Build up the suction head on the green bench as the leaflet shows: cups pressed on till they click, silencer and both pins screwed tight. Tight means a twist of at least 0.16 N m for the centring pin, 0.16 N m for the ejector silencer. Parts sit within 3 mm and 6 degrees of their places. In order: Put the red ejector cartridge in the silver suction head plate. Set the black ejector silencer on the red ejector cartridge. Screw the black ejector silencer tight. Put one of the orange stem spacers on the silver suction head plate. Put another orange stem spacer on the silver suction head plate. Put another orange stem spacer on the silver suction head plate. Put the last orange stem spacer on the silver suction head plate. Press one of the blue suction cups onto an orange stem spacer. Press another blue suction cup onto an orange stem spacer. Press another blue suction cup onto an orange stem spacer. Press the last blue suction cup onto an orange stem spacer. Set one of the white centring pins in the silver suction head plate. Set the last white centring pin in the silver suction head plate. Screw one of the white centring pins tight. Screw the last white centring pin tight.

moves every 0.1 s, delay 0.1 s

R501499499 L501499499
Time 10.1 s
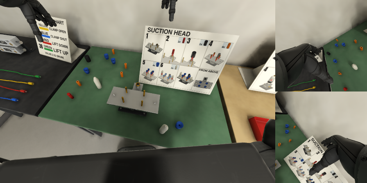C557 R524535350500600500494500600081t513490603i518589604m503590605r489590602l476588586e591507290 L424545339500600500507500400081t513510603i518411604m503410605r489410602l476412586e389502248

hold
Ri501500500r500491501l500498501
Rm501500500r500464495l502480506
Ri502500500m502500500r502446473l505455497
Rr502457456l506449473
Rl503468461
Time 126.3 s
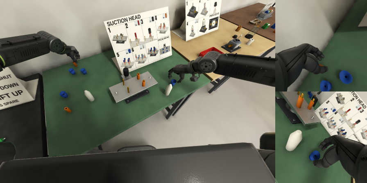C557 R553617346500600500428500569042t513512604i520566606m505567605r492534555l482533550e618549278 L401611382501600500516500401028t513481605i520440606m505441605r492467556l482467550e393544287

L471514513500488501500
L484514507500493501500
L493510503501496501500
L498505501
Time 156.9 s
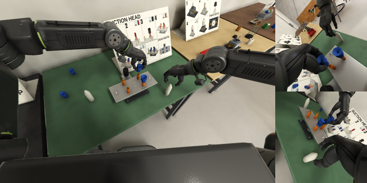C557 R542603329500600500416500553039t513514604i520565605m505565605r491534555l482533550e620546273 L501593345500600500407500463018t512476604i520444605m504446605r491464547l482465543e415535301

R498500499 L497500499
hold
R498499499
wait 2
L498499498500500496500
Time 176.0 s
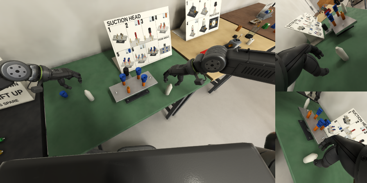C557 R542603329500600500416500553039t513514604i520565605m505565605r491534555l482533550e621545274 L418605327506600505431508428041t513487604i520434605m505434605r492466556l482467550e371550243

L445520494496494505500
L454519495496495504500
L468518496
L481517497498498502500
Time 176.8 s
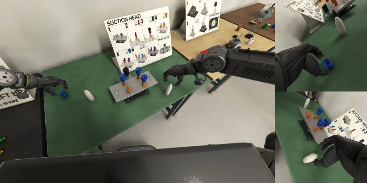C557 R542603329500600500416500553039t513514604i520565605m505565605r491534555l482533550e621545274 L396615325500600500436500423041t513487604i520434605m505434605r492466556l482467550e370552238

hold
hold
L501499500
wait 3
L501507499
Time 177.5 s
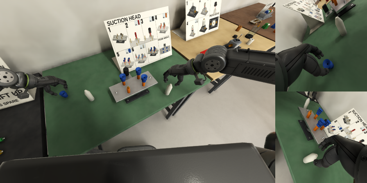C557 R542603329500600500416500553039t513514604i520565605m505565605r491534555l482533550e621545274 L396615325500600500436500423041t513487604i520434605m505434605r492466556l482467550e370552238

L501515500t500497500i500503500m500503500
L501518500t500495500i500505500m500505500
L500516500i500505500m500505500
L500511499501500501500t500496500i500505500m500505500
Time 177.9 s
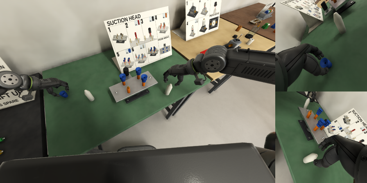C557 R542603329500600500416500553039t513514604i520565605m505565605r491534555l482533550e621545274 L397620325500600500436500423034t513484604i520438605m505437605r492466556l482467550e370552239

L500507499t500497500i500505500m500505500
L501503499t500497500i500505500m500505500
L501501499t500497500i500505500m500505500
Lt500501500i500503500m500505500
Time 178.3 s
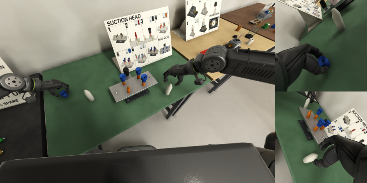C557 R542603329500600500416500553039t513514604i520565605m505565605r491534555l482533550e621545274 L397623325500600500436500423026t513481604i520443605m505443605r492466556l482467550e370553240

Li500499500m500505500
Li500499500m500505500
Lm500505500
Lt500495500i499503500m500501499r500500499
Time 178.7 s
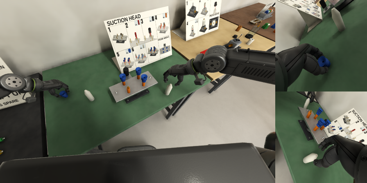C557 R542603329500600500416500553039t513514604i520565605m505565605r491534555l482533550e621545274 L397623325500600500436500423025t513483604i520443606m505448606r492466556l482467550e370553240

Lt500490499i499506499m500502498r500500498l500500499
L501493499t500490498m500502498r500500497l500500498
L501483499500501500500t500490498i500506498m500505498
L508470499500502500500t501489497i499507498m500506498r500500498l500500498
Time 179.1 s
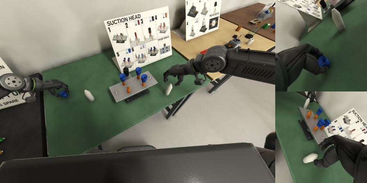C557 R542603329500600500416500553039t513514604i520565605m505565605r491534555l482533550e621545274 L397622325500600500436500423021t512480604i520444606m505448605r492466554l482467548e370553240

L520459498500503500500t501487497i499508498m500507498r500500498l500500498
L534455498500504500500i499507498r500500498
L546457497500505500500t502485496i499508498m500507497r500500498l500500498
L554462497500506500500t502483496i499509498r499500498
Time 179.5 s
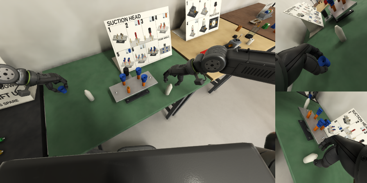C557 R542603329500600500416500553039t513514604i520565605m505565605r491534555l482533550e621545274 L406607325499600501433500426020t512480604i520445605m505450605r492466551l482467546e370551238

L559467497500506499500t502482495i498510497m499508496r499500498l500499498e503488519
Re500502500 L562471497500506499500r500500498e504484525
L564475496500506499500t502482495r500499498l500499498
L565478496500506500500
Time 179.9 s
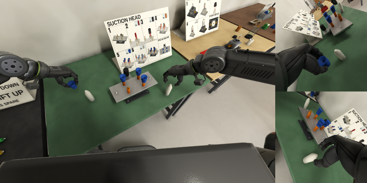C557 R542603329500600500416500553039t513514604i520565605m505565605r491534555l482533550e620545274 L424598324500600501428500430020t513480604i520445606m505450605r492466549l482466544e371549243

L566481495500506500500
L566483496500506499500
L567485496500506499500m500507497r500499499e519478546
L567487496500506499500e525475549
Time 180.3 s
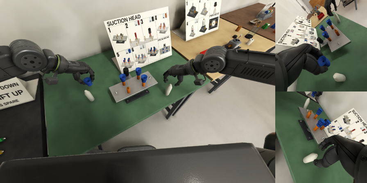C557 R542603329500600500416500553039t513514604i520565605m505565605r491534555l482533550e620546274 L446591323499600500424500435020t513480604i520445606m505450605r492465548l482465543e374543256

L567489496500506499500
L567491496500505499500
L566493496500505499500
L561497496500505499500
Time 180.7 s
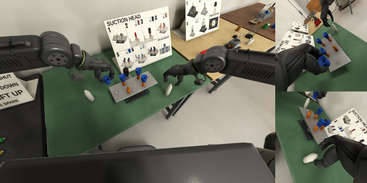C557 R542603329500600500416500553039t513514604i520565605m505565605r491534555l482533550e620546274 L469588322499600500420499440020t513480604i520445606m505450605r492464547l482465543e383534272

L553501497500505499500e537489538
L540506497
L525511498501502499500
L512512498
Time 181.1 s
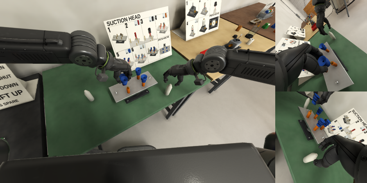C557 R542603329500600500416500553039t513514604i520565605m505565605r491534555l482533550e620546274 L486588321499600500417499445020t513480604i520445606m505450605r492464547l482465543e395530286

L504509499500501499500t502484496i499509497m500506498r500499500l500499500
L500505499t501487497i499507498m500504499
hold
Lm500505498
